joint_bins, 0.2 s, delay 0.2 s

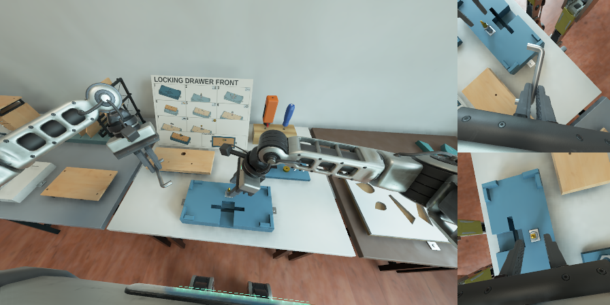R joints 62 29 -85 112 -112 69 -9, 351 14 96, 0 39 -92, 100 -1 0, 36. L joints 42 59 -42 107 -87 99 -106, 363 251 158, -23 -32 -92, -58 81 -14, 10. Torso joints 463. Base. Camera 118 7 533, 65 6 -76, 9 -100 0

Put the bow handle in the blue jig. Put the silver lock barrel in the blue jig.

136 126 142 125 151 143 169 69 112 124 138 141 132 95 117 0 128 128 128 128
